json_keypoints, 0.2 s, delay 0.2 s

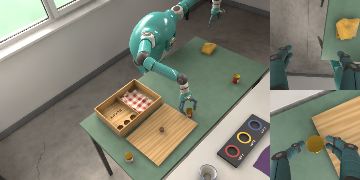R 615 -551 54, 35 -21 -91, -52 -86 -1, 58, tips 0 -38 145, 12 37 147, -12 37 146. L 393 331 169, 1 -1 -100, -17 -99 1, 124, tips 0 71 146, 12 -70 147, -12 -70 147. Base. Camera 1050 -1483 1368, -48 50 -72, 80 58 -13
{"right": {"points": [572.4, -525.9, 163.6, 635.0, -517.4, 54.3, 594.6, -584.4, 53.9], "thumb": [0.0, -38.2, 145.4], "index": [11.5, 37.3, 146.6], "middle": [-11.5, 37.2, 146.4]}, "left": {"points": [392.4, 332.3, 289.1, 380.8, 260.6, 169.5, 405.6, 402.4, 168.7], "thumb": [0.0, 70.9, 145.6], "index": [11.5, -70.1, 146.7], "middle": [-11.5, -70.1, 146.6]}, "base": [0.0, 0.0, 0.000]}

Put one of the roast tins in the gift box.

{"right": {"points": [572.3, -526.0, 163.7, 626.2, -531.9, 54.4, 603.1, -570.1, 54.1], "thumb": [0.0, -25.7, 145.4], "index": [11.5, 26.0, 146.7], "middle": [-11.5, 25.9, 146.4]}, "left": {"points": [392.4, 332.3, 289.0, 380.8, 260.6, 169.4, 405.6, 402.5, 168.6], "thumb": [0.0, 70.8, 146.1], "index": [11.5, -70.4, 147.0], "middle": [-11.5, -69.9, 146.2]}, "base": [0.0, -0.1, 0.000]}
